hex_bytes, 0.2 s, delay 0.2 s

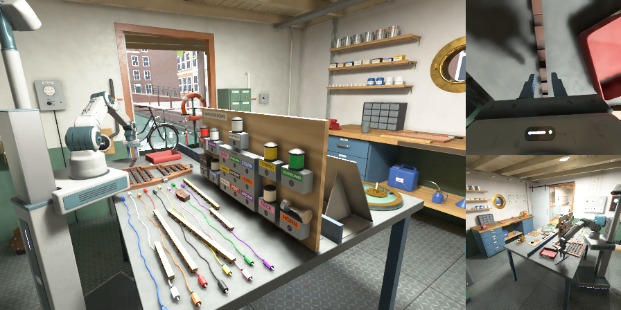R -736 435 1676, 0 100 -1, 97 0 23, 32. Base. Camera 1348, -1 25 97, 100 2 0

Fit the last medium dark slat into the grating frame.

80480286E800800800B4D800800800
